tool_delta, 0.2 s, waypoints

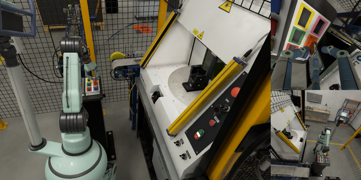R -298 844 1156, 26 97 4, 94 -26 20, 39, tips 0 -29 147, 23 13 146, -23 13 146. Base. Camera 929, 1 64 77, 100 -2 0

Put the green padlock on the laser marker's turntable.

R500500496500500500510t500496499i504502500m495502500 B500500500
